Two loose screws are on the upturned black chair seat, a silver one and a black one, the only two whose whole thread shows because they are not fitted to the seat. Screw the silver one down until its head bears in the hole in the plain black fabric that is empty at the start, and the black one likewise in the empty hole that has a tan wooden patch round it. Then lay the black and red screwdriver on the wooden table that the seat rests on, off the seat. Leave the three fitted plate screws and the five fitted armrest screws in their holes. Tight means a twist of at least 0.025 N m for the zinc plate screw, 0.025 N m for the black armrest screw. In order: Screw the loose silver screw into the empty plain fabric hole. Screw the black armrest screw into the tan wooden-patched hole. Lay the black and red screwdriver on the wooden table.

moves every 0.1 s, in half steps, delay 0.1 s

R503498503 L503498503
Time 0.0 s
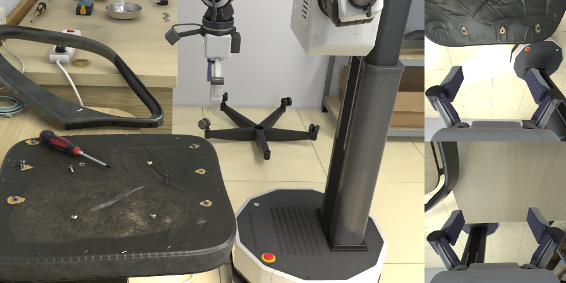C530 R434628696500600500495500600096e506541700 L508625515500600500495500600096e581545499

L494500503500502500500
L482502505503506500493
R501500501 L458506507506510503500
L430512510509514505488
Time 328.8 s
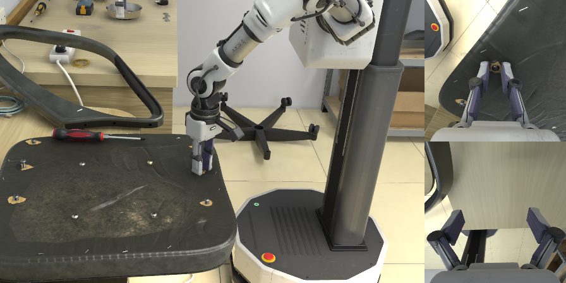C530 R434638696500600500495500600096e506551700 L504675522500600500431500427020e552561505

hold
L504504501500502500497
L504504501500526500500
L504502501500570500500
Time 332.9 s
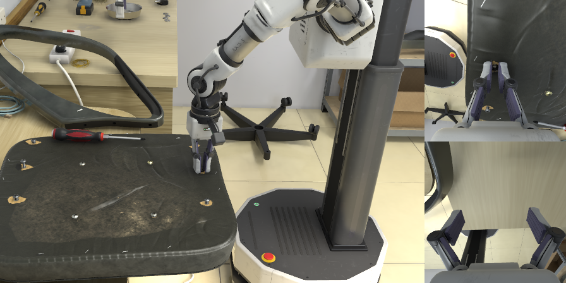C530 R434638696500600500495500600096e506551700 L504675522499600500402499482010e552560505

L504504501501612499500
L504502501501612499500
L503502500500612500500
L501504501499612499500
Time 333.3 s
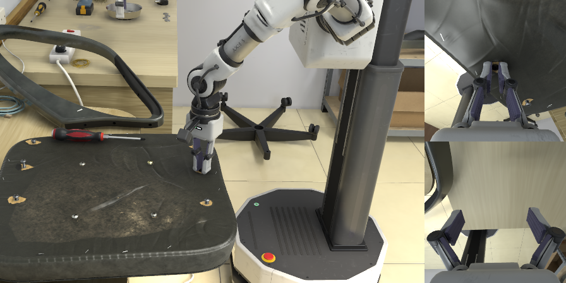C530 R434638696500600500495500600096e506551700 L504675522500600500419500559010e553561505

L503504503499614499500
L503502503500612500500
L503502503500612500500
L503504503499612499500
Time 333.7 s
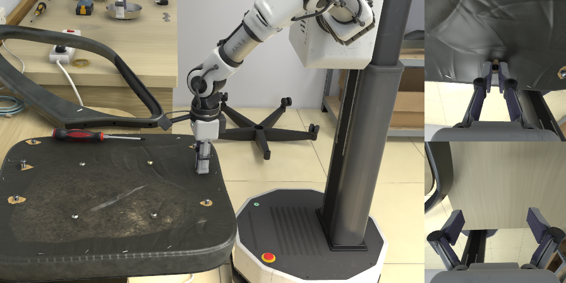C530 R434638696500600500495500600096e506551700 L504675522500600500489500599010e552560505

L503504503499612499500
L503502503501612499500
L503502503501612499500
L504504501499612499500
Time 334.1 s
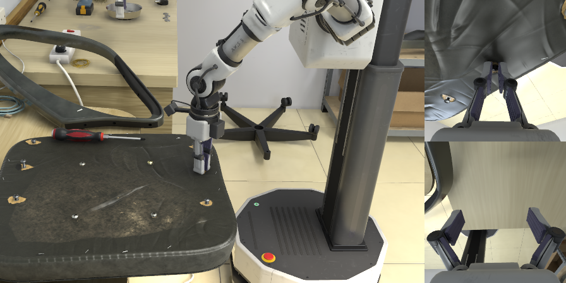C530 R434638696500600500495500600096e506551700 L504675522500600500566500576010e552560506

L504504501499612499500
L504502501500614500500
L504504501500612500500
L504504501499612499500
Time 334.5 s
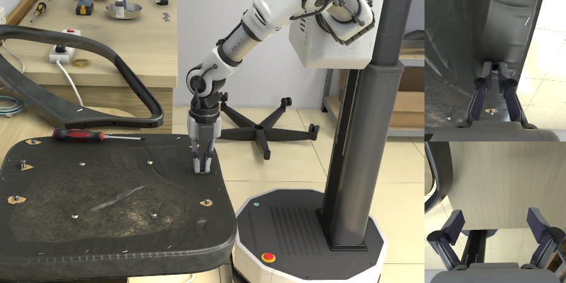C530 R434638696500600500495500600096e506551700 L504675522500600499600500503009e552560506

L503502503499612499500
L503502503500612497500
L504504501501612499500
L503504500500612500500
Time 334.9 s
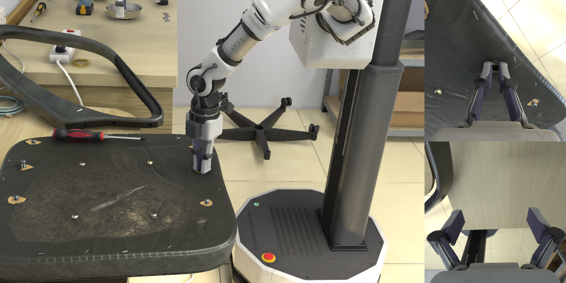C530 R434638696500600500495500600096e506551700 L504675522501600499570499429010e551560506

L503504500500612500500
L503502503499612499500
L503502503499604499500
L503504503500568500500
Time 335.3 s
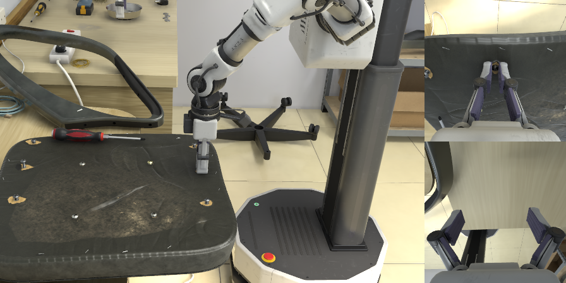C530 R434638696500600500495500600096e506551700 L504675522500600498497498400010e552560506

hold
L504504501501506499500
hold
hold
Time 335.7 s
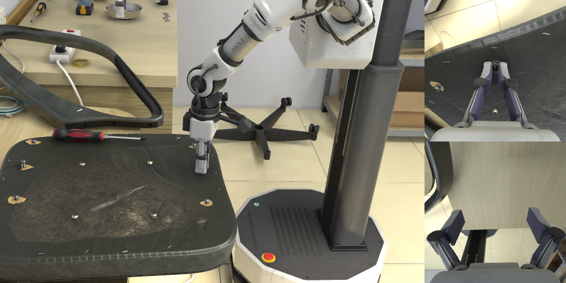C530 R434638696500600500495500600096e506551700 L504675522500600499477499403010e552560506

L501498501500500500500
hold
hold
hold
L501498501
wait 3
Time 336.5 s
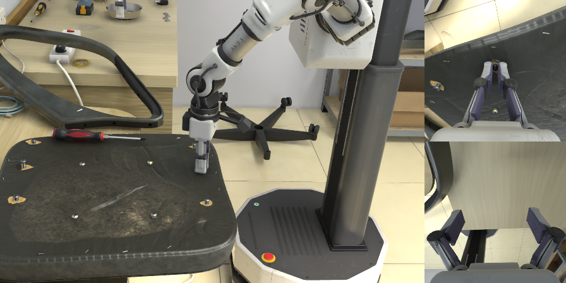C530 R434638696500600500495500600096e506551700 L504675522500600499477499403009e552560506

L503498503500500500511
hold
hold
hold
hold
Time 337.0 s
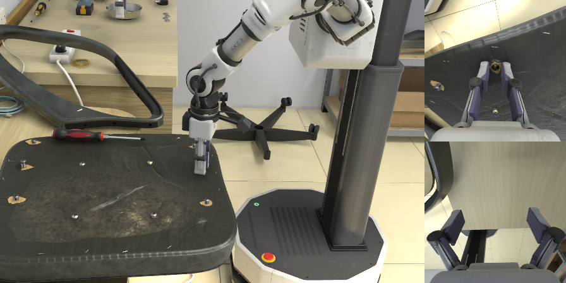C530 R434638696500600500495500600096e506551700 L504675522500600499477499403020e552560506

L503498500499470501500
L504498501499426501500
L504496501500396500500
L503496503500386500500
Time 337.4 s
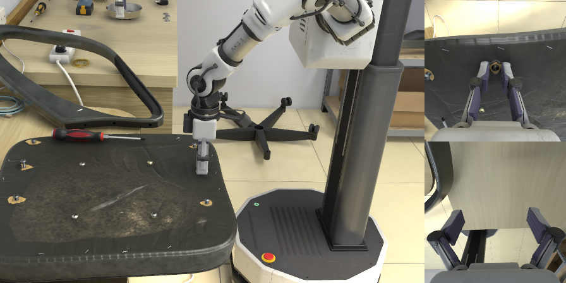C530 R434638696500600500495500600096e506551700 L504675522500600499513499401020e552560506

L501500501500416500500
L503502503500462500500
L504502501
hold
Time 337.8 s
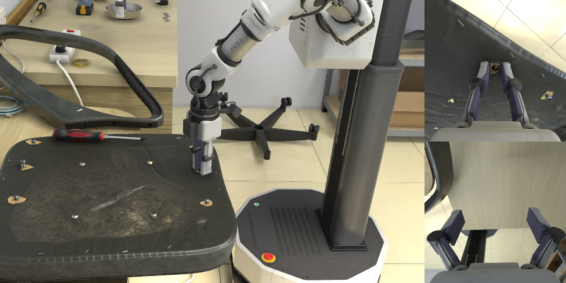C530 R434638696500600500495500600096e506551700 L504675522501600499559499419020e551560506

hold
hold
L503502503
hold
L504504501
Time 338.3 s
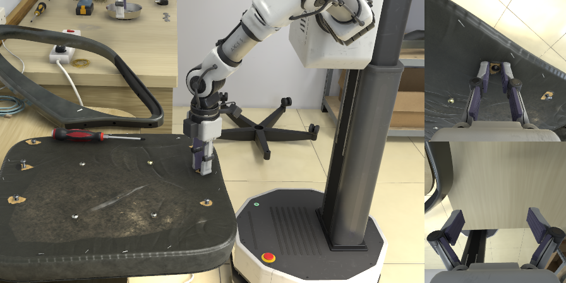C530 R434638696500600500495500600096e506551700 L504675522501600499559499419020e551560506

L504504501500502500490
hold
hold
hold
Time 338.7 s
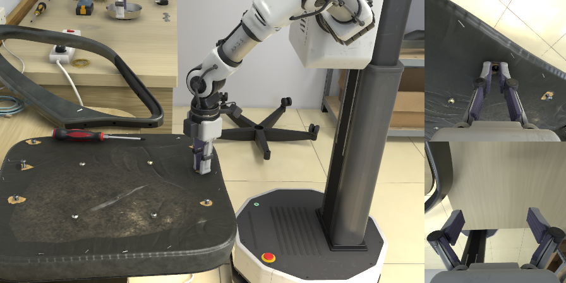C530 R434638696500600500495500600096e506551700 L504675522500600499558499419011e552560506

L501504501500508500500
L501504501500534500500
L503504500500562500500
L503506500500576500500
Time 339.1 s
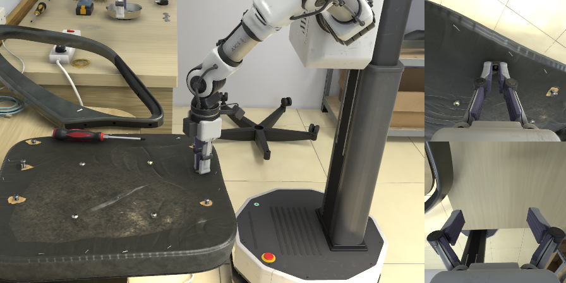C530 R434638696500600500495500600096e506551700 L504675522500600499544499410010e552560506

L504504501500578500500
L504504501500578500500
L503504503499570499500
L503504503499544499500
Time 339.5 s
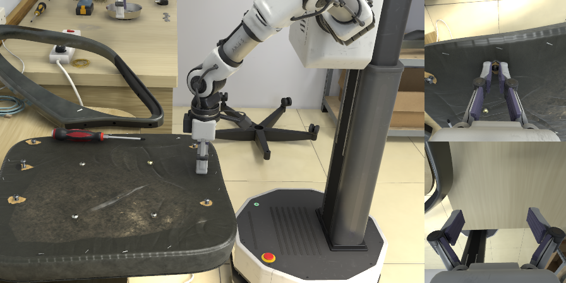C530 R434638696500600500495500600096e506551700 L504675522500600499489499401011e552560505

hold
hold
L501498501500500500500
hold
hold
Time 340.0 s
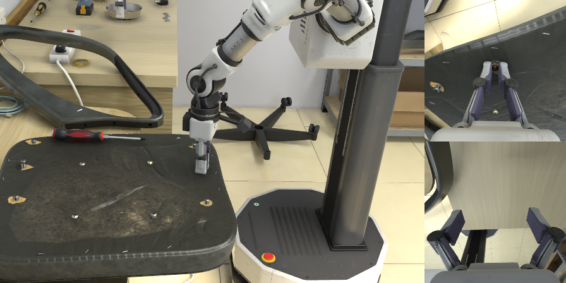C530 R434638696500600500495500600096e506551700 L504675522500600499477499403011e551560506

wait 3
L503498503
hold
hold
L501498501500500500510
hold
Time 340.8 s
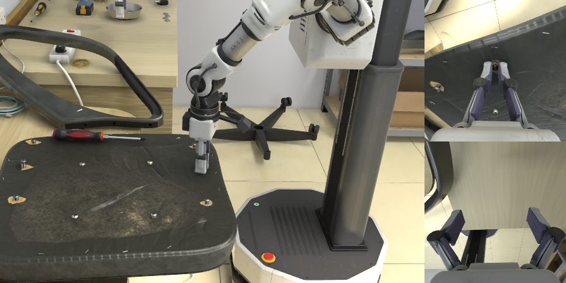C530 R434638696500600500495500600096e506551700 L504675522500600499477499403010e551560506

hold
L504498501
L504498501500486500500
L504498501501444501500
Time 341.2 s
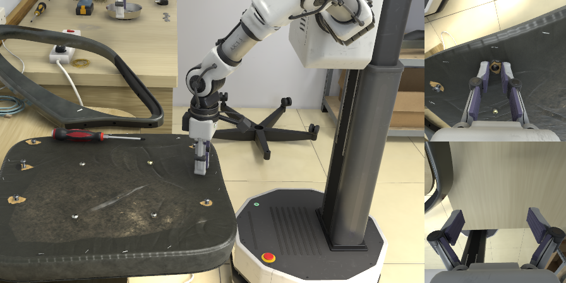C530 R434638696500600500495500600096e506551700 L504675522501600499478499402020e551560506

L503496503501406501500
L503496503500388500500
L503498503500400500500
L503502503500442500500
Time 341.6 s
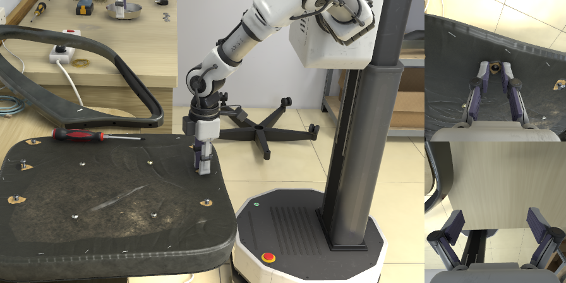C530 R434638696500600500495500600096e506551700 L504675522501600500544499410020e552560506

hold
L503502500
hold
hold
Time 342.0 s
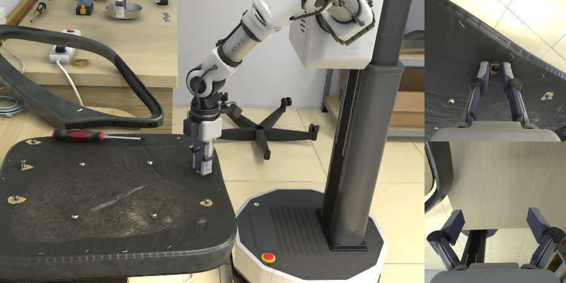C530 R434638696500600500495500600096e506551700 L504675522501600500558500419020e552560506

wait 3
L501504501
L501504501499500499489
hold
L503504500
